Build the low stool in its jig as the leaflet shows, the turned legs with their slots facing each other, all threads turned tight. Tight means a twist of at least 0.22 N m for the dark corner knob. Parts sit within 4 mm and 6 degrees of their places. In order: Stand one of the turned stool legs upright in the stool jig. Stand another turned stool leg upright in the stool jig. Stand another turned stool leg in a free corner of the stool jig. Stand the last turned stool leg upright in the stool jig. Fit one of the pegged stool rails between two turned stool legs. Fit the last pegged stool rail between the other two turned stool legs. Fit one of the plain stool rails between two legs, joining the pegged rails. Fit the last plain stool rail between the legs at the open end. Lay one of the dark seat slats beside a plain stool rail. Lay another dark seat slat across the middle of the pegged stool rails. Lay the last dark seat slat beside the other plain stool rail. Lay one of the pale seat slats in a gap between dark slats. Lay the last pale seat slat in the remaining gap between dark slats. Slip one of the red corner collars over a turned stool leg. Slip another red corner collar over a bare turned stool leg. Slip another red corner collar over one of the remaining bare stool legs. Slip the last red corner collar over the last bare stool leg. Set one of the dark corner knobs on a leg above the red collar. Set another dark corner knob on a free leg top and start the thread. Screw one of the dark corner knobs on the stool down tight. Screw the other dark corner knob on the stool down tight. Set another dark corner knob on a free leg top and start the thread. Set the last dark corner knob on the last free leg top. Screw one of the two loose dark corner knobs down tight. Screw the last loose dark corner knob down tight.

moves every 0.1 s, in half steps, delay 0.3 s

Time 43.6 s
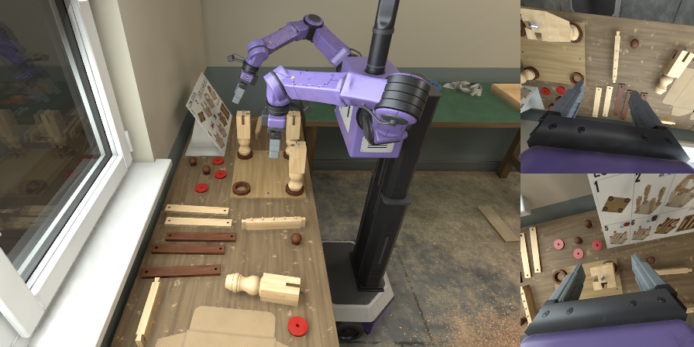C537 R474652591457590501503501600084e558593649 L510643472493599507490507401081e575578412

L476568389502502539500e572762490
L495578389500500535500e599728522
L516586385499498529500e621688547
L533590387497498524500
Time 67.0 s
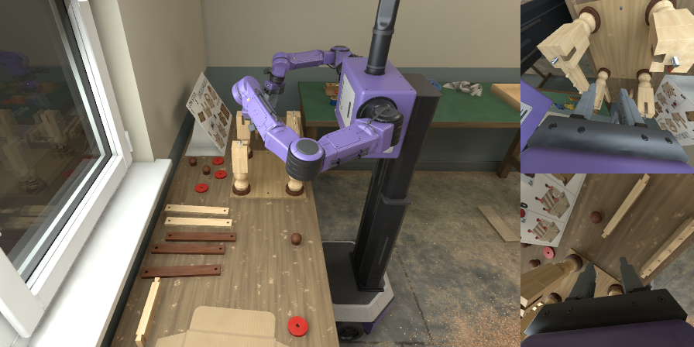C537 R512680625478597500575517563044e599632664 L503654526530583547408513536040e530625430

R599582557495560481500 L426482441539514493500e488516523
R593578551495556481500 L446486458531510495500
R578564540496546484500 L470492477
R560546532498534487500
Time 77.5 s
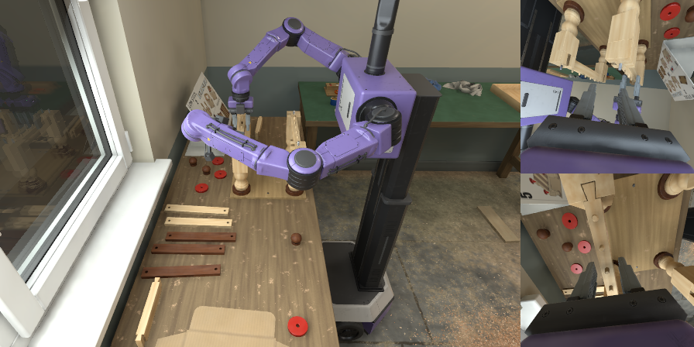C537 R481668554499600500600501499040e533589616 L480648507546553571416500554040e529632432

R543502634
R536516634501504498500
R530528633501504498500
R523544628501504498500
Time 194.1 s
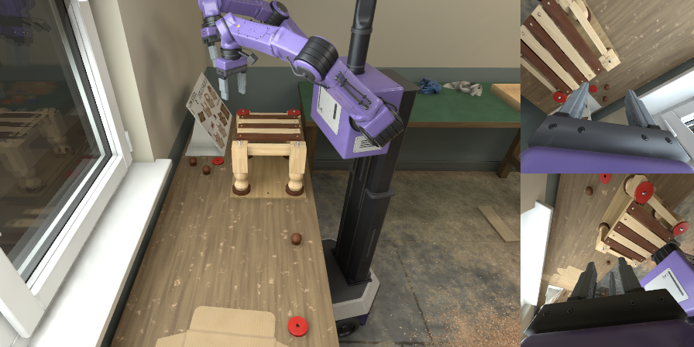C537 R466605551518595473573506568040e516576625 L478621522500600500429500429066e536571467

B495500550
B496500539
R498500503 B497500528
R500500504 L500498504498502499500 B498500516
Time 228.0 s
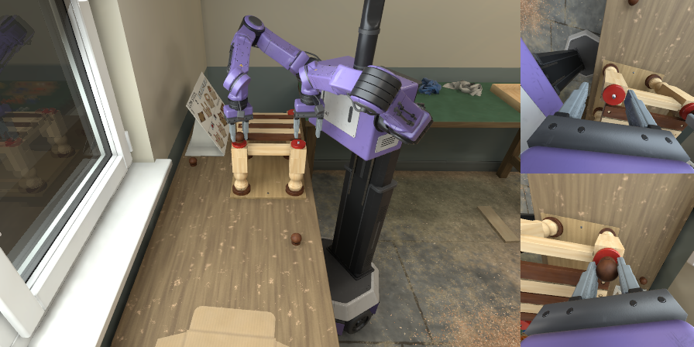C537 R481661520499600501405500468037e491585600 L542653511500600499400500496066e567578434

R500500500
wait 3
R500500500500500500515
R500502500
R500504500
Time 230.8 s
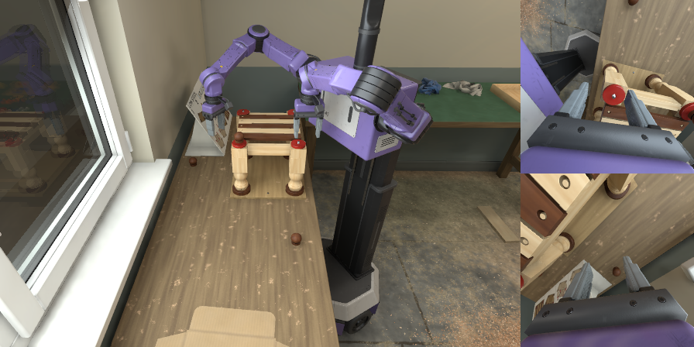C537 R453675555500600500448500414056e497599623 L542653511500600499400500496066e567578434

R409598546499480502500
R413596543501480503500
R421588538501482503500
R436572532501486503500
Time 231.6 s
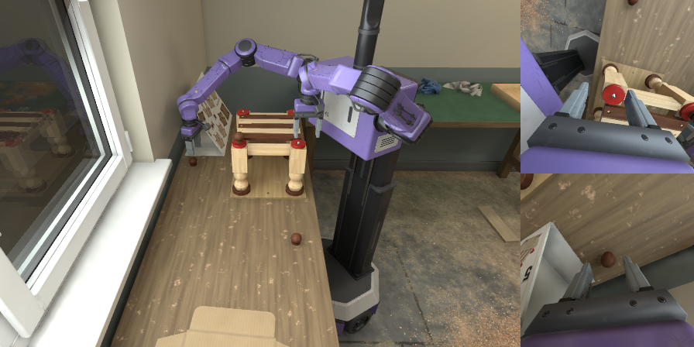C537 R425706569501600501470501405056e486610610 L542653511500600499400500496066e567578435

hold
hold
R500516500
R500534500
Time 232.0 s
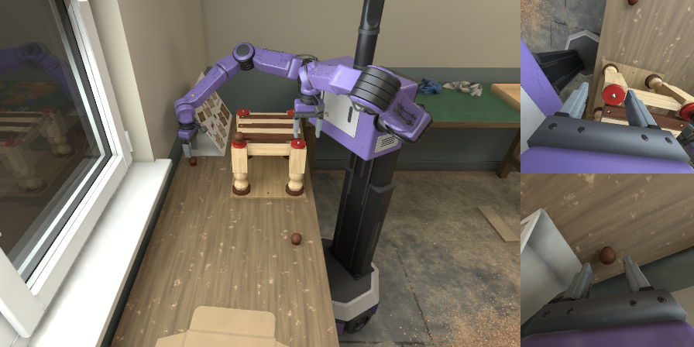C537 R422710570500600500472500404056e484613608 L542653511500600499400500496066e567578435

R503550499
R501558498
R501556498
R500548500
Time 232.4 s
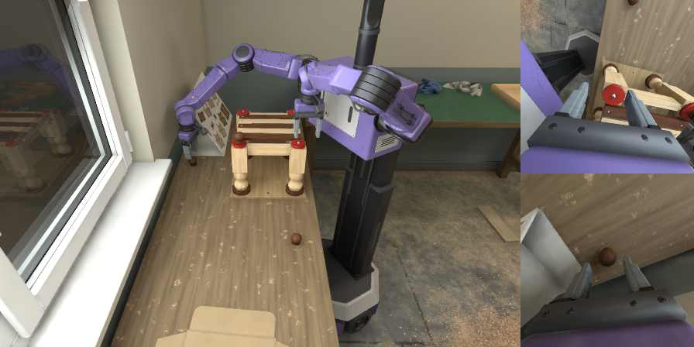C537 R422713570500600500472500404056e484614607 L542653511500600499400500496066e567578434

R500530500
R502516501
R500504500
R500500500500500500467
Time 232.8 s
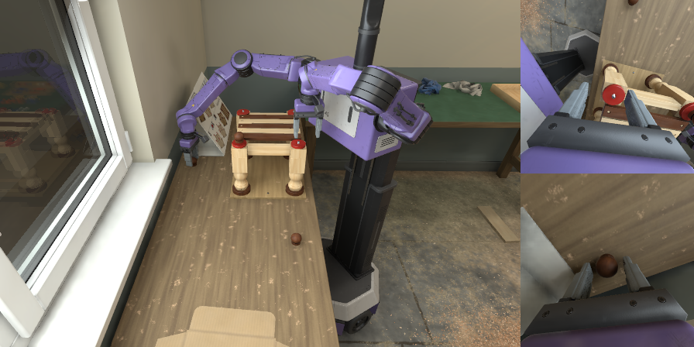C537 R422722570500600500472500404056e483619604 L542653511500600499400500496066e567578434

R500500500
hold
hold
hold
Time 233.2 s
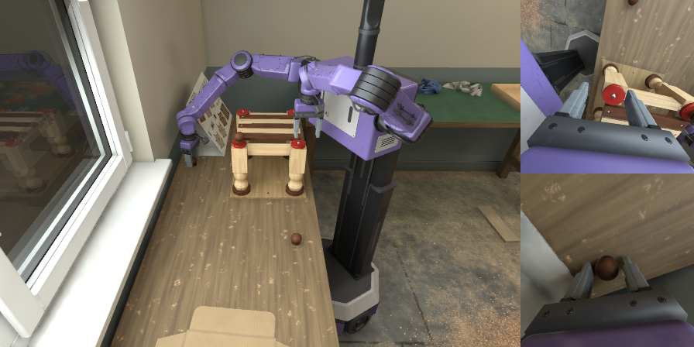C537 R422723570500600500472500404039e482620603 L542653511500600499400500496066e567578434

hold
R500482500
R501460498
R504430493
R511408486
R524398468
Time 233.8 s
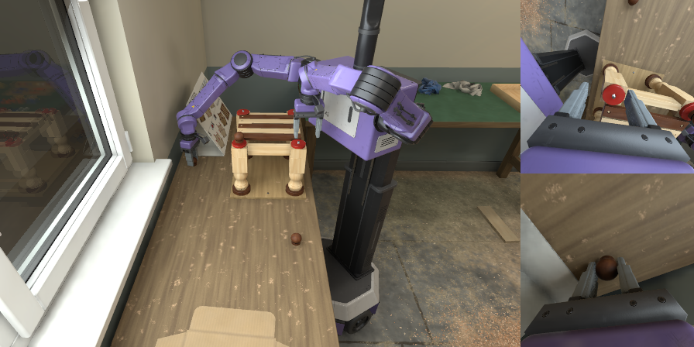C537 R422722570500600500472500404037e482620603 L542653511500600499400500496066e567578434

R536398449
R545402434
R549408427
R549412427
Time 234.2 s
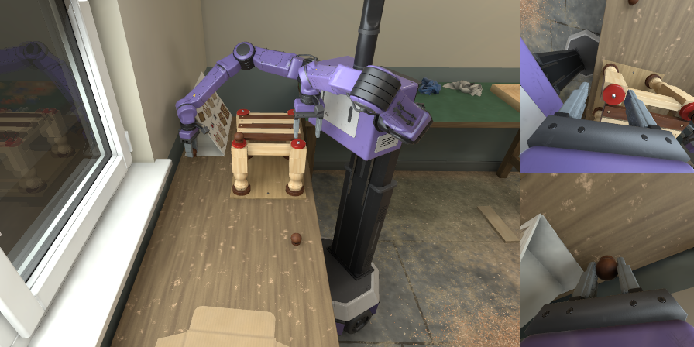C537 R424707567499600500472500404037e485612608 L542653511500600499400500496066e567578434

R547418430
R540434442
R530450458
R517472475
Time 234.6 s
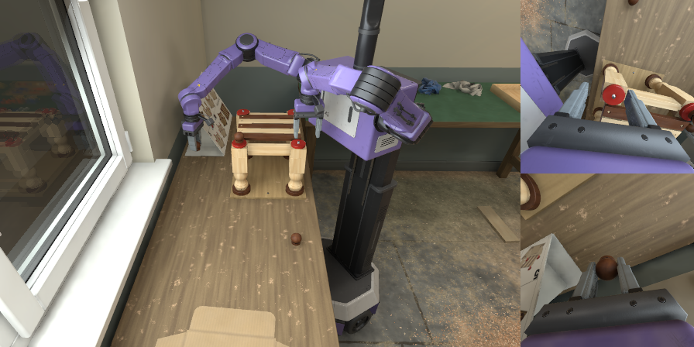C537 R432692555500600500472500404037e487604610 L542653511500600499400500496066e567578434

hold
hold
hold
B500500499
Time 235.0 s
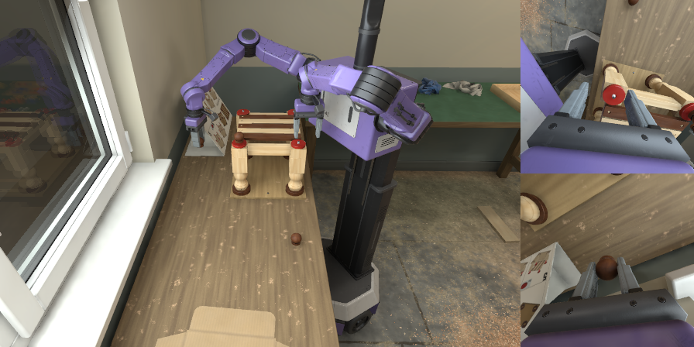C537 R437684549500600500472500404037e488599608 L542653511500600499400500496066e567578435

B497500493
B492500480
R502498504 B487500465
R505496508499500502500 B482501451
B478501441
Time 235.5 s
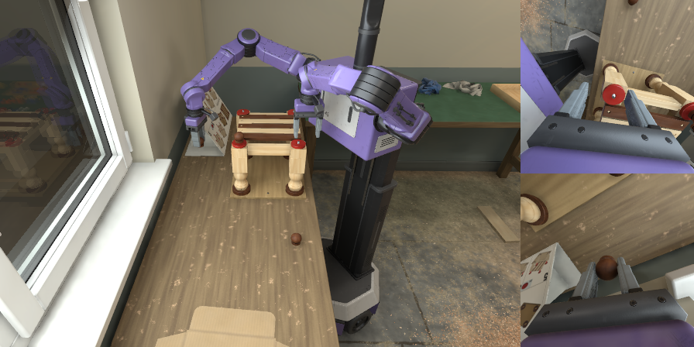C537 R437684550500600500472501404037e489599609 L542653511500600499400500497066e567578435

R503498507 B475501434
L502500501 B474502430
L501500498 B473502426
B474502429
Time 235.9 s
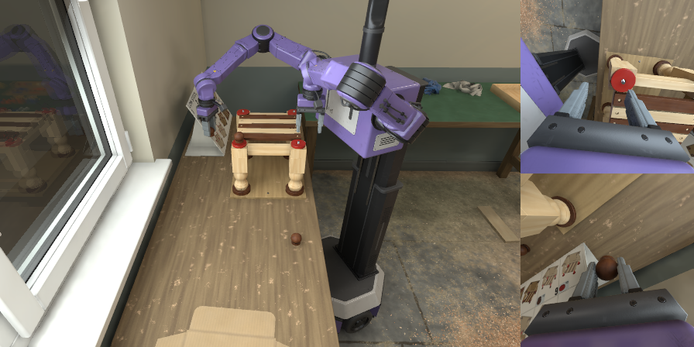C537 R448684575500600500459500409037e507599627 L546653523500600499401500511066e560578443

B475502434
B478501442
B481501452
R499500495 B486501463
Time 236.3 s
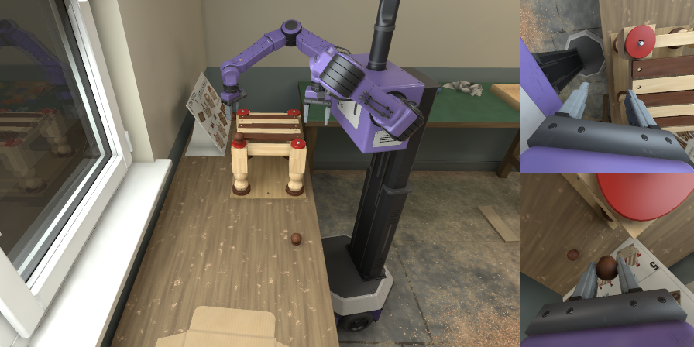C537 R471683611500600500440500420037e540599649 L555653539500600499405500532066e551578458

R496500495 B492500477
B497500491
R493502496 L495500497
hold
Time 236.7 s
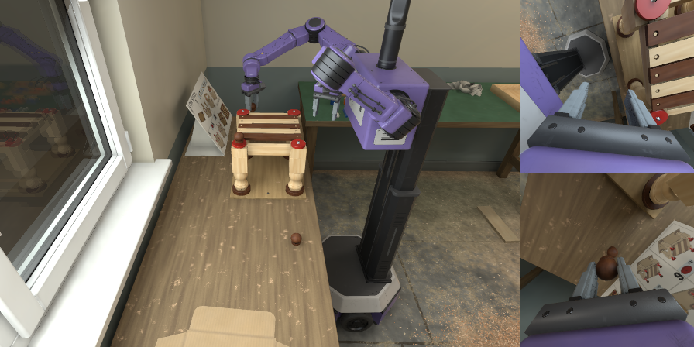C537 R492683633499600500429500430037e565599660 L564653549499600499411500546066e548578469

hold
hold
hold
hold
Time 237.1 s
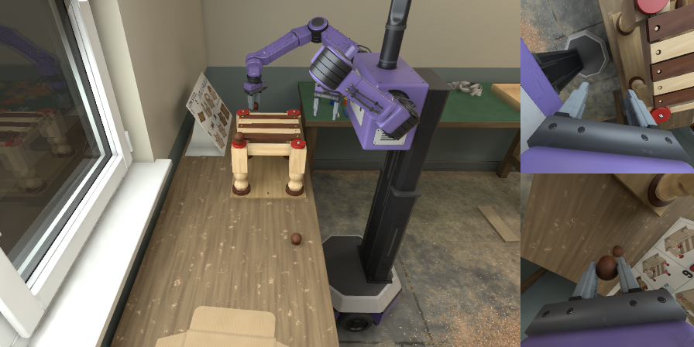C537 R493684634500600500428500431037e567599660 L564653549500600499412500547066e547578470

hold
hold
hold
hold
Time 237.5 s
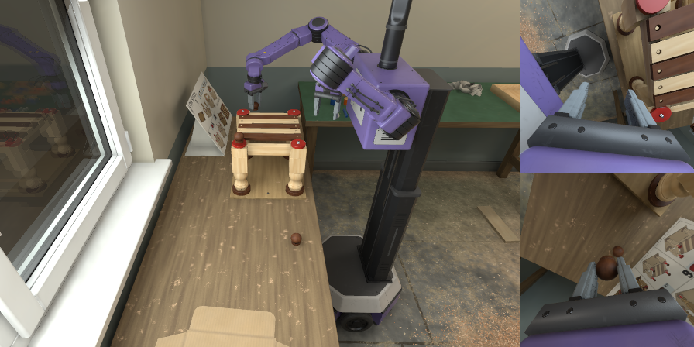C537 R493683635500600500428500431037e567599660 L565653549499600499412500547066e547578470

R498488485500496500500 L481500493500490500500
R493478465500490500500 L457498486500476500500
R483460439500482500500 L425498473500458500500
R478446417500474500500 L401496463502444501497e510502452
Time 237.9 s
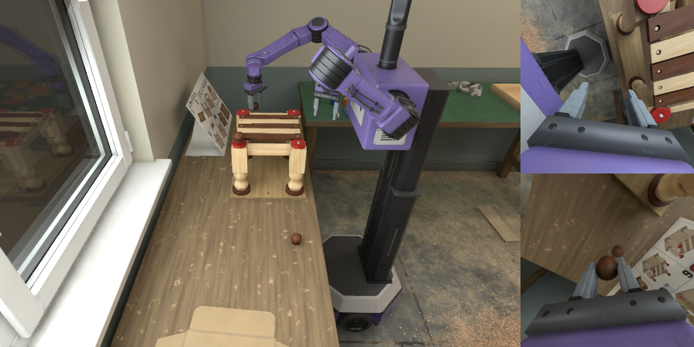C537 R493683635500600500428500431037e567599660 L564653549499600499412500547066e547578470

R476434401500470500500 L383496457502434501500e508506451
R475430394500468500500 L376496458502430501500e509506459
R474430393500466500500 L373496458499428502500e508504467
R474430393500466500500 L372496457499428502493e507504476
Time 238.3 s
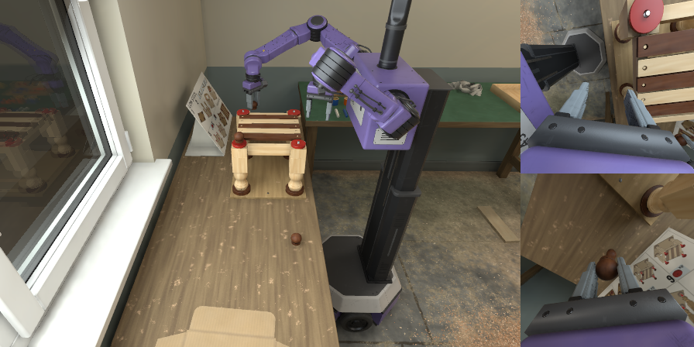C537 R491678626500600500434500425037e564596657 L554653546500600499404500529063e549578465

R474430393500466500500 L372496457499428502500e505502484
R474430393498468499500 L371496455499428502497e501502491
R474440393498468499500 L371494455501426503500e497502501
R477456399500470500500 L371496455501426503500e493504508
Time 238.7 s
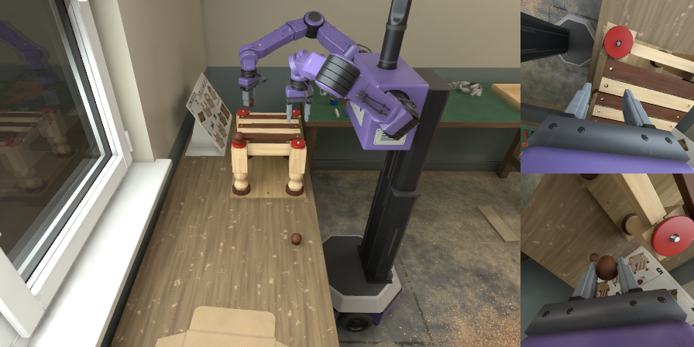C537 R487666609499600501450500414037e558590648 L533652539500600499401500488056e550579459

R483488427500478500500 L372496457501426503500e490506517
R490514459500486500500 L372496457499428502500e484510526
R495522485 L374496461499430502500e481514531
R498518496 L382496464499434502500
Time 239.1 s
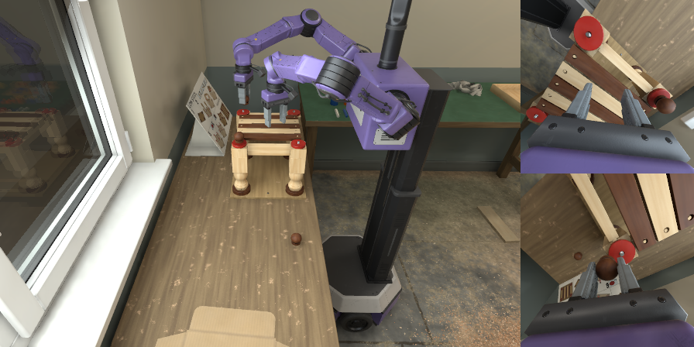C537 R483656591500600501467501406037e552586636 L512651531501600500415500447053e550579458

R500508500499500502500 L403496471501444503500
L427496477501458503500
L457498486501476503500
L479498492500488500500
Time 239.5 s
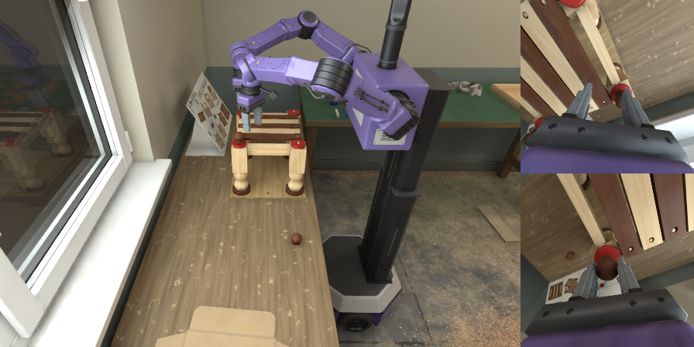C537 R481658585500600501473501404037e549587632 L490651523501600500443500418053e546582463

hold
L497500501
hold
hold
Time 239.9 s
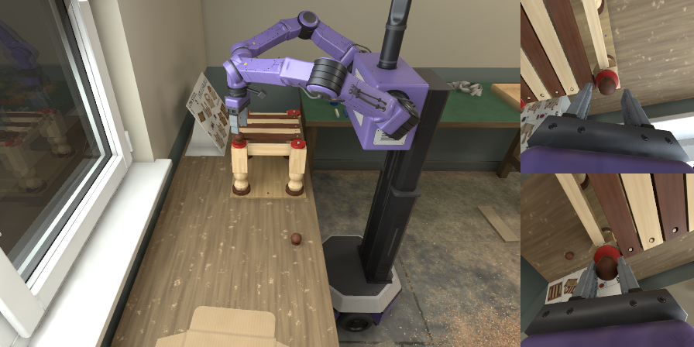C537 R481658585499600500472500404037e549587632 L481651520500600500460500408053e544583467

hold
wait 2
R500508500
R500514500
R500518500
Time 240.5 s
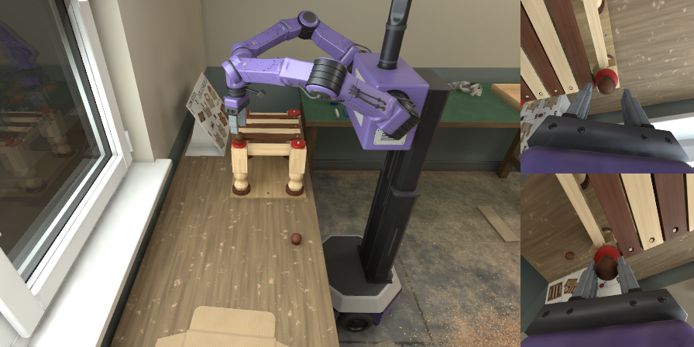C537 R481658585499600500472500404037e549587632 L481651520501600500460500408053e544583467

R500516500
R500512500
hold
hold
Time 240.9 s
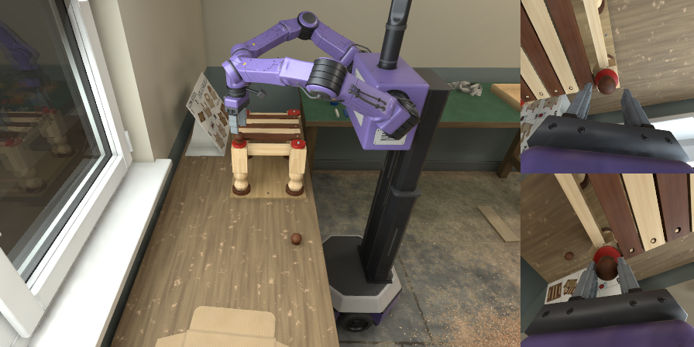C537 R481660585499600500472500404037e549588632 L481651520501600500460500408053e544583467

hold
hold
R500504500500546500500 L499520502
R500504500500592500500 L499538502
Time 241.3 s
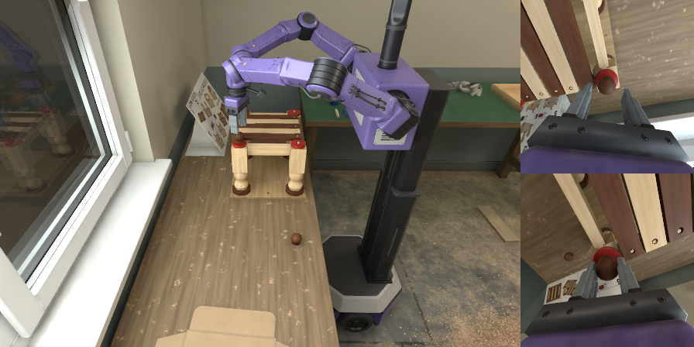C537 R481661585499600500472500404037e549588632 L481651520501600500460500408053e544583467

R500504500500628500500 L499554502501500503500
R502504501500640500500 L497554501501500503476e490520494
R502504501500644500500 L498538499e491518492
R503504499501644498500 L500520500500508500500
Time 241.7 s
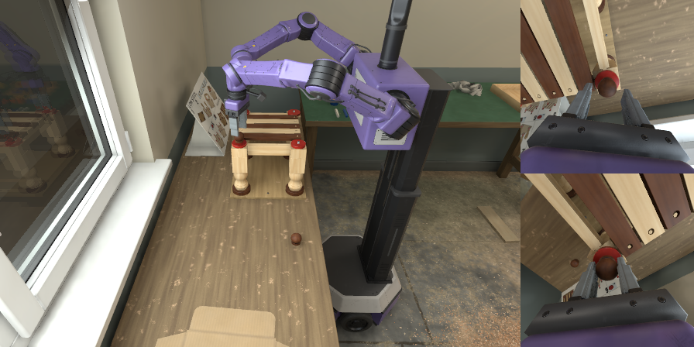C537 R481661585499600501445500417037e549588632 L481654520501600500460500408053e544584467

R501504498501644498500 L500520500498546499500
R498504499501642498500 L498520499499588497500
R498504499501642498500e501492491 L498520499499622497500e486542477
R499504497499642497500 L498520499499636497490e484548476
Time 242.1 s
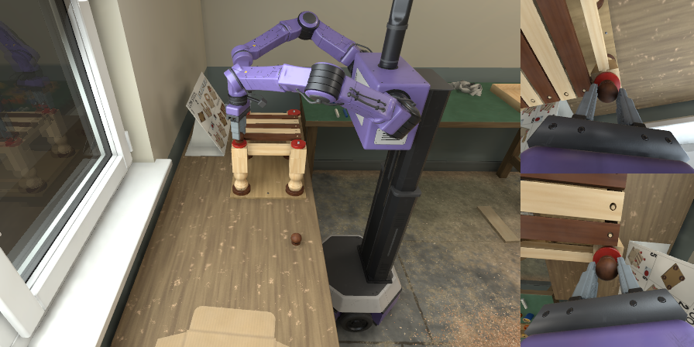C537 R482661585499600501401500485037e549588632 L481658520499600500458499409036e543586466

R499502497499644497500 L498520499499640497500e486550477
R499502497499644497500 L498520499499642497500e486548480
R499502497499644497500 L498520499498642499500e487548483
R498502496500642500500 L498520499498642499500e489546484
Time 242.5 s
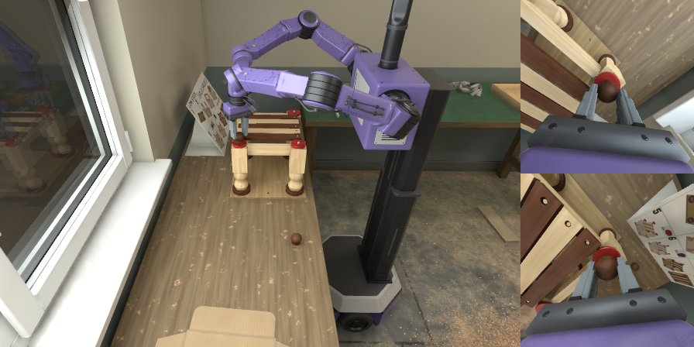C537 R482661585500600501422500563037e549587631 L481658520499600500411499455036e541591463

R498502496500642500500 L498520499498642499500e489546487
R497502498500642500500 L498520499498642499500e490544489
R497502498500644500500 L498518499498642499500e490548489
R497502498500644500500 L498518499499642497500e492548490
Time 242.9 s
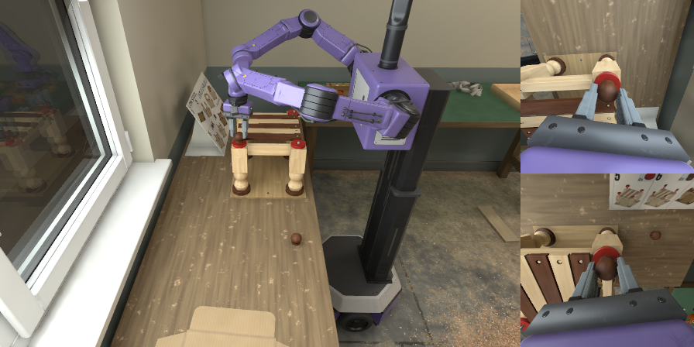C537 R482661585501600500494500600037e549586630 L481658520499600500406499535036e539598460

R497502498501642498500 L498518499499642497500e492546493
R497502498501642498500 L498518499499642497500e493544496
R496502500501642498500 L498518499498642499500e492548498
R496502500501644498500 L498518499498642499500e495546497
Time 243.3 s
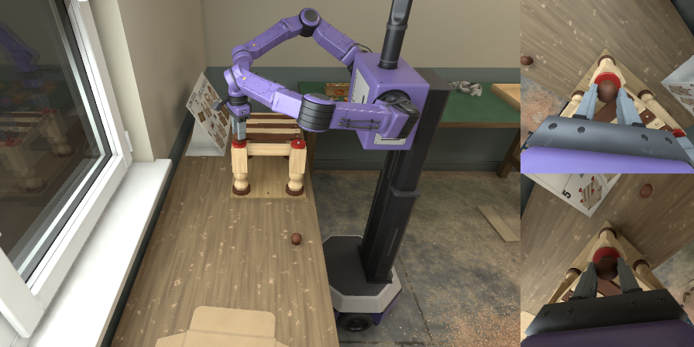C537 R482661585500600499570501571037e550584630 L481658520499600500462499592036e538604459

R496502500499644497500 L498518499498642499500e497546498
R496502500499644497500e501486482 L498518499498642499500e495546501
R496502500498642499500 L498518499498642499500e497546501
R496502500499634497500 L498518499497634501500e496544502
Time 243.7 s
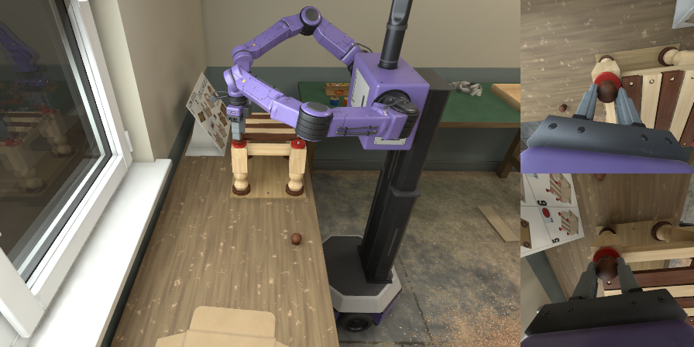C537 R482661585499600499600501496037e550583628 L481658520499600501542500591036e537611458

R497502498501596498500 L498518499497596501500
R498502499501552498500
hold
R498502499498506499500 L498518499500506500500
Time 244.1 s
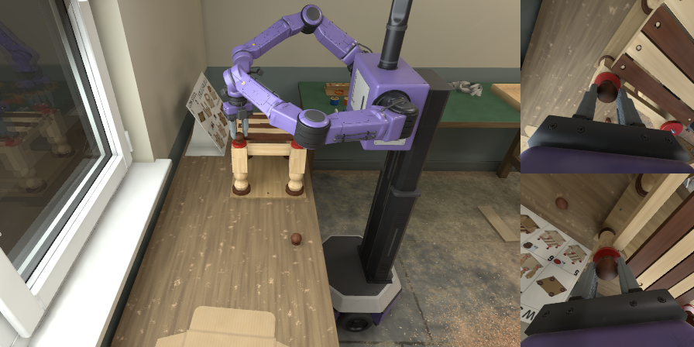C537 R482661585499600500566501425037e551580625 L481658520500600501594500534036e536617459

hold
hold
hold
L496502500
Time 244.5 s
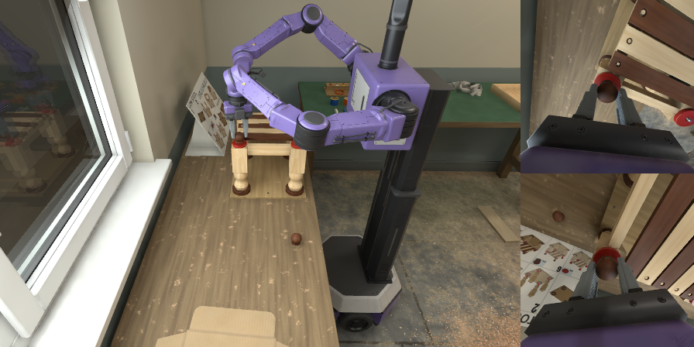C537 R482661585499600500555501416037e551580624 L481658520499600500598500521036e536619459

hold
L497502501500500500500
L498502499
hold
L500500500500500500500
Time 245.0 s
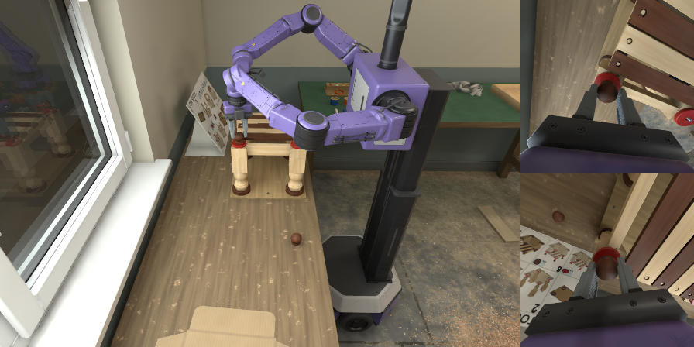C537 R482661585499600500554501416037e551580624 L480658520500600501598500521036e536618459

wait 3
R498502499500500500511 L500500500500500500512
hold
hold
R500500500
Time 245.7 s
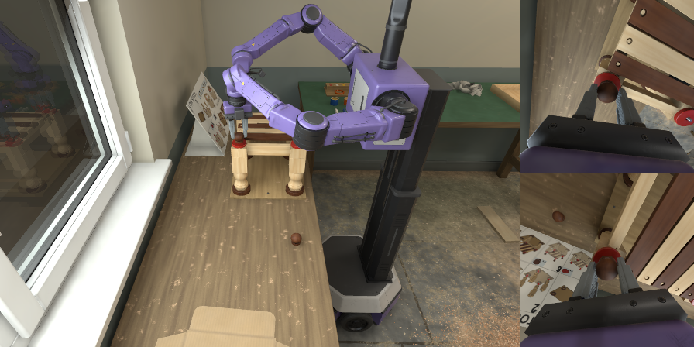C537 R482661585499600500555501416037e551579624 L480658520500600501598500521036e536618459

R500500500500494500500 L500500500500496500500
R502498501500456500500 L500508500500458500500
R502498501500410500500 L500516500500410500500e504482493
R500500500500372500500 L501516498500374500500e504474493
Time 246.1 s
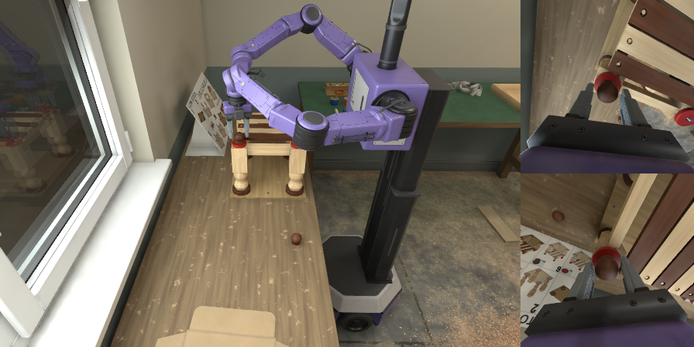C537 R481662585499600500555501416048e551580624 L480658520500600501598500521048e536618459

R500500500500356500500 L501510498500358500500e502470497
R500500500500352500500 L501502498500354500500e504464498
R500500500502352501500 L500500500500352500500
R502500501502350501500 L500500500500352500500e505460503
